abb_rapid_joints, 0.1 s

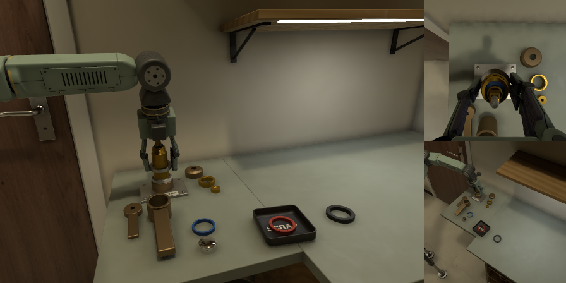R joints -43 107 83 113 88 88 -86, 717 -105 83, 28 8 -96, 25 -97 0, 56. Torso joints 581. Camera 86 -233 339, 95 -1 -31, -3 -100 -4
MoveAbsJ [-42.7,107.3,83.1,112.9,88.1,88.3,-85.7], vmax, fine, tool0;
g_MoveTo 55.8;
Set_torso [580.9];

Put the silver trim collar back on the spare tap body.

MoveAbsJ [-42.8,106.5,85.1,114.7,90.9,86.7,-87.4], vmax, fine, tool0;
g_MoveTo 49.8;
